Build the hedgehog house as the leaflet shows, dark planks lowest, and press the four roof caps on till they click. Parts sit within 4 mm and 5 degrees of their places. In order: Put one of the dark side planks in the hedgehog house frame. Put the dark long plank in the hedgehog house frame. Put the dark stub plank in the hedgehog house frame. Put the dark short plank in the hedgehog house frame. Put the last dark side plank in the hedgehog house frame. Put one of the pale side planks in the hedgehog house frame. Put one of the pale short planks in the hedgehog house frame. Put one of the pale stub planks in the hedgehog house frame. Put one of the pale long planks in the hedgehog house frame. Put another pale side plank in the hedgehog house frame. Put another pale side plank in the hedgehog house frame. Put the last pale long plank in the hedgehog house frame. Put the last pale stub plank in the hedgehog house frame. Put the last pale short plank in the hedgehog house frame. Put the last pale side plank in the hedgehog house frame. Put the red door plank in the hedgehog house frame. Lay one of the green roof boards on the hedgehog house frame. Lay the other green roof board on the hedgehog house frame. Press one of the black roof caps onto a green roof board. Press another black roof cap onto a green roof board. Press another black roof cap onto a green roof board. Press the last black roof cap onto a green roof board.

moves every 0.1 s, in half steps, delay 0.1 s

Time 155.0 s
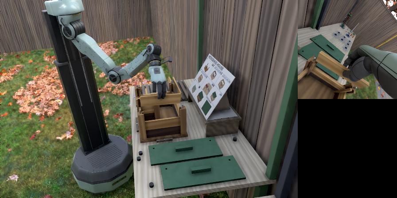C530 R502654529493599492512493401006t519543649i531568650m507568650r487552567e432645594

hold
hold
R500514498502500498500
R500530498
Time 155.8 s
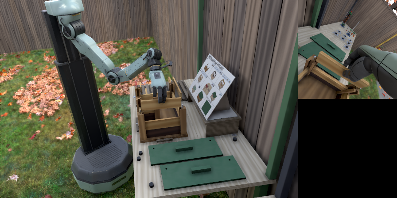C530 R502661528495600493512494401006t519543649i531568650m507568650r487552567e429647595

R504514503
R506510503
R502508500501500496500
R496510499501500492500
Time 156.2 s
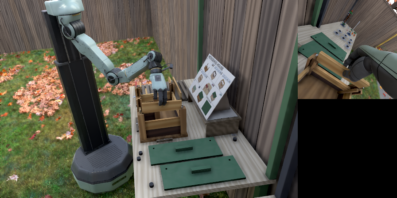C530 R503664529495600493512494401006t519543649i531568650m507568650r487552567e428648595

R496516499501500490500
R496518499501500492500t505531487i496484493m500486493
R496522499
R498522500
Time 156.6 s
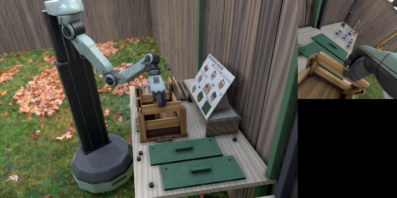C530 R502668528501600494511494401006t519543649i530568650m508568650r487552567e424651596

R498514500
hold
hold
R498518500
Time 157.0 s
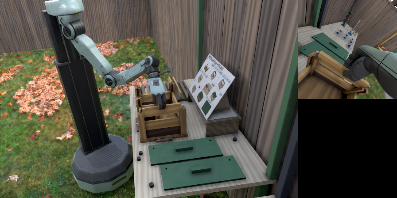C530 R502671528501600494511494401006t519543649i530568650m509568650r487552567e424652597

R500538500t503524491i498488495m498489495
R500542500t501508498i499496499m499496499
R500530500t500499500i500501500m501500500
R498516502m501501500
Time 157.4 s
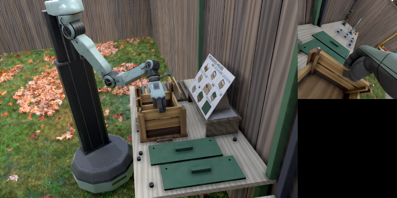C530 R502677528501600494511494401007t519543649i530568650m508568650r487552567e422653597

R500504500
R500502500t500500499i500501500m500501500
Rt500498500i500503500m500503500
Rt500497500i500504500m500504499
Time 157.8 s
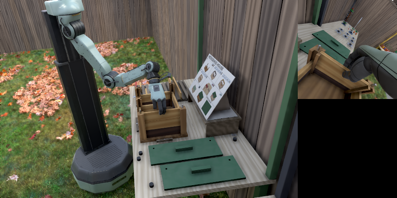C530 R501679528501600494511494401010t519541649i530570650m509570651r487552567e421654598

R500496500m500503499
R500478502t500499500i500501500m499501500r500498505
R501460508500498500500t500501500m499500500r500499506
R508452533500490500500r500499506
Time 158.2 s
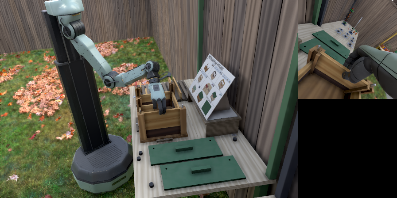C530 R502676529501600494511494401016t519538649i530574650m509574650r487551570e422653598

R516452563500482500500i501499500r500499506
R520468586500474500500r500498505
R523486600500470500500r500498505
R524492604500470500500
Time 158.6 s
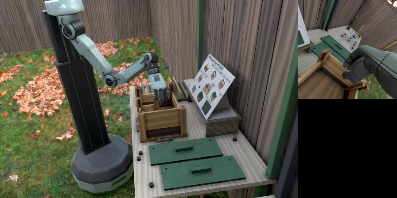C530 R505668541502600494524494403015t519539649i531573650m508573650r487550577e422654602

R524494604500470500500
R524494604502468500500
R524494604502468502500
R526494603502468500500
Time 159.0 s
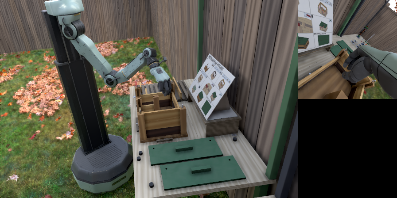C530 R511666567504600494549493413015t519539649i531573650m508573650r487548580e420658613

R526494605502468500500
R524492604500470500500
R524494604500470500500
R524494602502468500500
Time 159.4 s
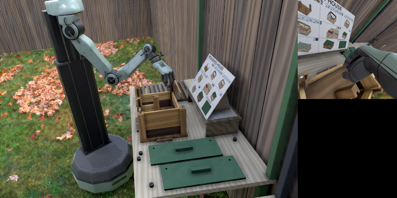C530 R516665588504600495566493425015t519539649i531573650m508573650r487548580e420659619

R524494602502468500500
R524496602502468498500
R524500602502470498500
R523512600502470500500
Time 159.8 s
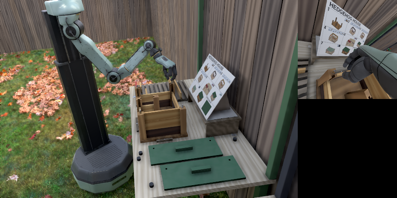C530 R521664612506600496583493444015t519539649i531573650m508573650r487548580e421658626

R523526598500470500500
R524542592500472500500
R522554588502474498500
R519560585502474498500
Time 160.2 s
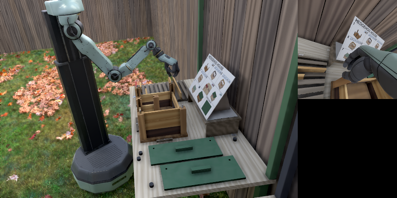C530 R527669634506600497593494464015t519539649i531573650m508573650r487548580e421658632

R519564585502474498500
R519564583502474498500
R519564583502474498500
R521564582500476498500
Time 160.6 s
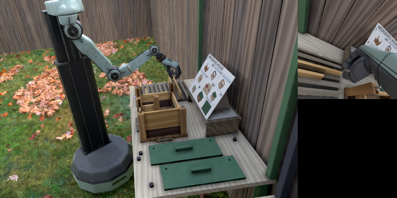C530 R532684656506600499599493486015t519539649i531573650m508573650r487548580e419659637

R521564582500476498500
R519564579502476498500
R518566573502478498500
R511566550500484498500
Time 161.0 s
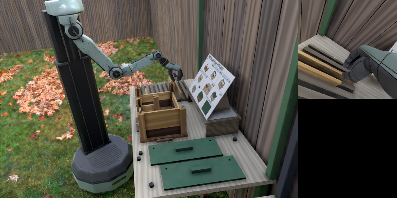C530 R536697672507600500600493503015t519539649i531573650m508573650r487548580e421657641

R507560525502492498500
R503548508
R500532500
R498516498
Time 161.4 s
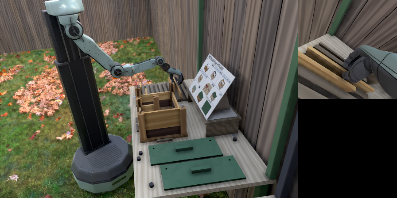C530 R538710680507600501599493511015t519539649i531573650m508573650r487548580e423655643

R500506498500500500500
hold
hold
Rt500503500i500498500m500498500
